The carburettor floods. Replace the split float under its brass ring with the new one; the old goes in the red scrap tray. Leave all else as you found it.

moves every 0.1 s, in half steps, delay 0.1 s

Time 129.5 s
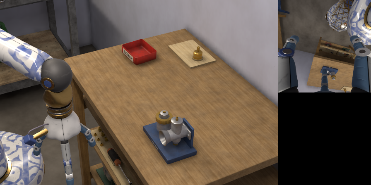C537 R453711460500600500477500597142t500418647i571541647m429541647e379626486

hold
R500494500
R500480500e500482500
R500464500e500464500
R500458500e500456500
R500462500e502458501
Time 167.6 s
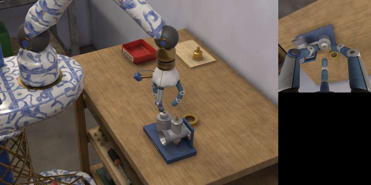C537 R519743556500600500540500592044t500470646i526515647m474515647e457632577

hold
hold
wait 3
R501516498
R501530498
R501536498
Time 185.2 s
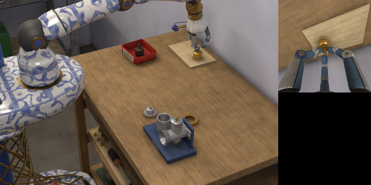C537 R562761678516598509539485591017t500484646i514509646m485509646e483682632

hold
Rt500503501i498499501m502499501
Rt500503501i497498501m503498501
Rt500502499i496498498m504498498
Rt500506496i491495494m508495494
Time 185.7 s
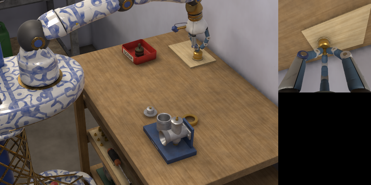C537 R562761678516598509539485591010t500487647i511507647m489507647e483682632

Rt500509494i487492491m512493492
R500498500
R500488500i489493494
R500478500
R500476500
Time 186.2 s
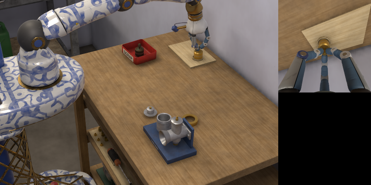C537 R562759678516598509539485591008t500488646i510506646m490506645e483681632

R500480500i489493493
R500488500
hold
hold
hold
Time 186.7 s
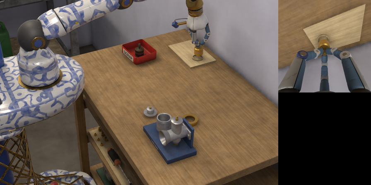C537 R562756678516598509539485591008t500488646i510506646m489506645e483680632

R490496475500506500500
R481492445500512500500
R472486418499516502500
R467484407501518503500
R467484400501520503500
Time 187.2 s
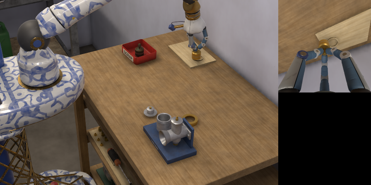C537 R556754662517598507549485586008t500488646i510506646m489506645e479661623

R465484396498520503500
R464486398498520503500
R465488401501520503500
R466486399501520503500
R466486399498520503500
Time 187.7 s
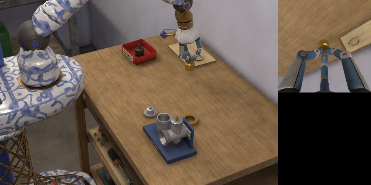C537 R546749632517598504566485574008t500488646i510506646m489506645e471644609

R466486399498520503500
R466484399499520502500
R467484397499520502500
R466486399499520502500
R466486399499520502500
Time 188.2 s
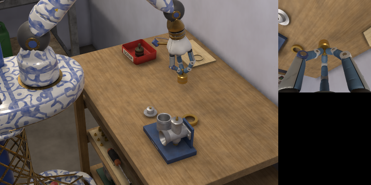C537 R536746604517599501579486560008t500488646i510506646m489506645e462634598

R466486399499520502500
R466486399499520502500
R466486399499520502500
R467484397499520502500
R467484397499520502500
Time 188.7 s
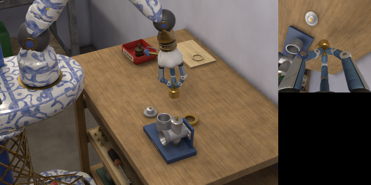C537 R527742579516599498588487546008t500488646i510506646m489506645e454629589

R466486399499520502500
R467486404500518500500
R475488424500516500500
R483492446499512502500i490492493m510495494
R491496473
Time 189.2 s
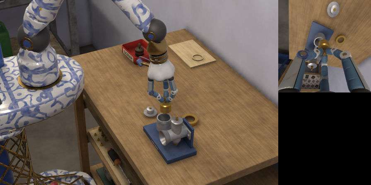C537 R519739557515599496594487532008t500488646i510506646m490506645e450627582

R497498491
hold
hold
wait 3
R502514501499500502500
R503530499499500504500
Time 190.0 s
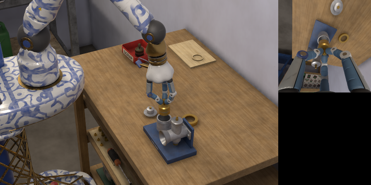C537 R519740556514599495594488531008t500488646i510505645m490505645e450627582

R503538499
R500540500
R497540501
R500538500
R500534500
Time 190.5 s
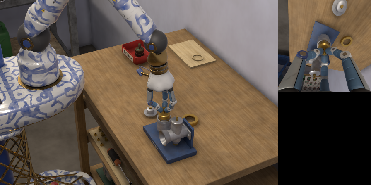C537 R519751556513599495594489531008t500488646i510505645m490505645e457632580

R500528500
R500516500
hold
hold
Rt500507496i492495495m507496496
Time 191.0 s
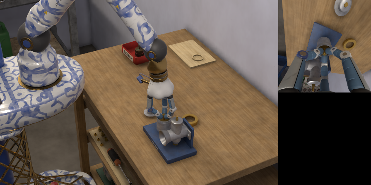C537 R519754555513599495594489531008t500488646i510505645m490505645e459633579

R500500500500502500500t500502499i497498499m502499499
Rt500499500i501500500m499500500
Rt500499500i501500500m499501500
Rt500498500i502501500m499501500
Rt500498500i502501500m498501500
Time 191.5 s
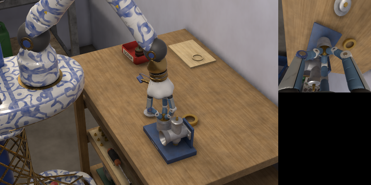C537 R519754555513599495595489530012t500485646i512507646m488507645e459633579

Rt500494500i506503500m495503500
Rt500494500i506504500m495503500
Rt500495501m495503501
R500496500t500495501
R499476502t500488502i508505501m493505501
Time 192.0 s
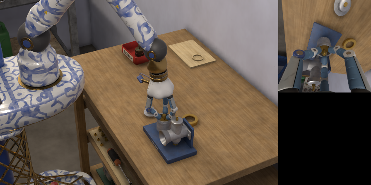C537 R519754556513599495595489530026t500479646i518510646m482510646e459633579

R498458503t500485501i508505501m492505501
R495460511502500501500t500491500
R493474522t500498500
R486490543501500506500t500502500
R477504561503500509500
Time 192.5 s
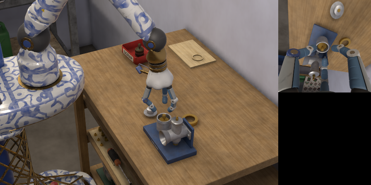C537 R517746561511599496595491530044t500469647i526515647m474515647e454629583

R473518571505500510500
R476528570503500509500
R476542570503500509500
R474552569503500509500
R482550550503500507500
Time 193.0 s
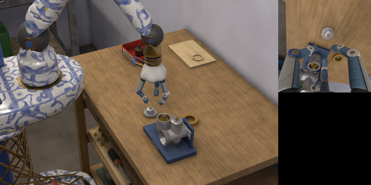C537 R510756580502600499595498530044t500470647i526515647m474515647e457631590

R489542528502500504500
R496526514
R499508504502500501500
hold
hold
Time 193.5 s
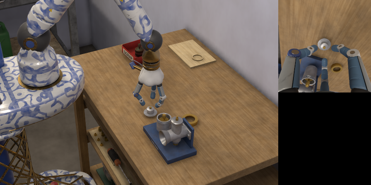C537 R509762584500600500595500530044t500470647i526515647m474515647e461633591

hold
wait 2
R498516499
R497530501
R499532502
R499530502t500503500i497498500m503498500
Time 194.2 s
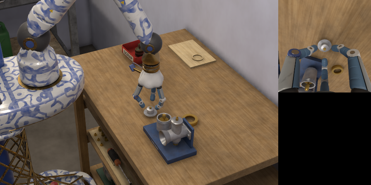C537 R509767584500600500595500530044t500470647i526515647m474515647e464636590

R498526499t500509500i492495500m508495500
R498524499t500507500i495497500m505497500
R500514500t500505498i493496497m507496497
Rt500502500i498499500m503499500
Ri499499500m501499500
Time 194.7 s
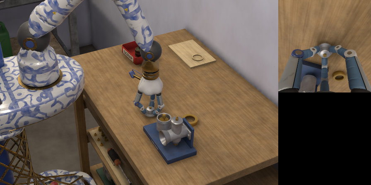C537 R508772584500600500595500530027t500478646i518511646m482510646e467639590

Rt500506498i493496497m508496497
Rt500513495i484491492m516491492
Rt500516493i481489489m519489489
hold
Ri482490490
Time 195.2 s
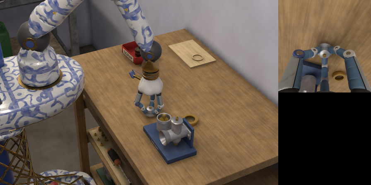C537 R508772584500600500595500530022t500481646i516509645m484509645e467639590

R500494500
R501472496
R503446488
R511424472
R517416456
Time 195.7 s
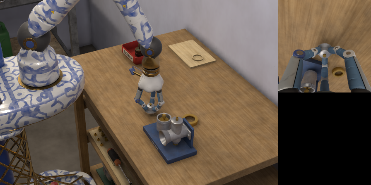C537 R510761581500600500595499530021t500481646i516509645m484509645e461633589

R522420445
R524426437
R528434428
R530446424
R526468434
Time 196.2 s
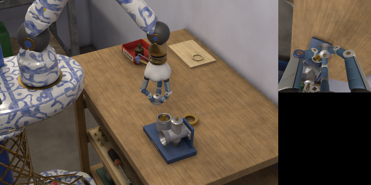C537 R515743565500600501595500530021t500481646i516509645m484509645e455630583

R520492451
R514514468
R506526483
R503520492
hold
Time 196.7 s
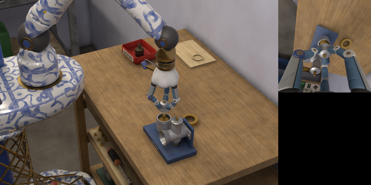C537 R519744555500600501595500530021t500481646i516509645m484509645e459633579

hold
hold
R500500500
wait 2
R500512500499500502500
R500526500498500503500
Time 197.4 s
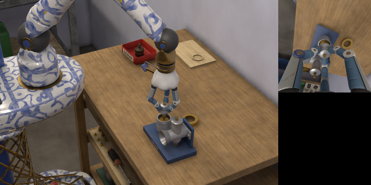C537 R519745555500600500595500530021t500481646i516509645m484509645e459634579

R500530500
R498526499
R498524499
R500522500
R500514500m517488490
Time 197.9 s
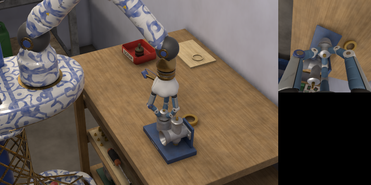C537 R519753555499600499595502530021t500481646i516509645m484509645e463637578

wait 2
Rt500507497i491495496m509494496
R500500500t500500499i500499500m501500500
R500500500500502500500t500499500i501500500m499501500
Rt500499500i501501500
Rt500498500i501501500m498501500
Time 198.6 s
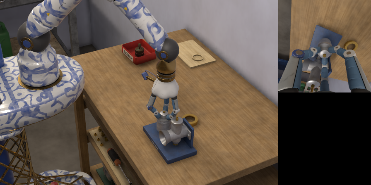C537 R519753555499600499596501529026t500479646i518511646m482511646e463637578

Rt500497500i502501500m498501500
Rt500495500i505503500m494503500
Rt500495501m493504501
Ri504502501m495503501
hold
R500488500t500495500i505503501m495503500
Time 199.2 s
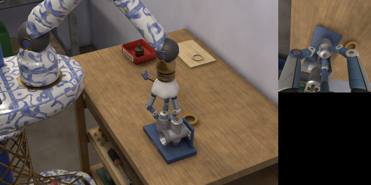C537 R519753555499600499596501529039t500473647i523513646m476514647e463637578

R500464500t500489500i510506500m491505500
R502450501500498500500t500486500i512507500m489506500
R507452504500492500500t500490500
R514464511500486500500
R522472517500476500500
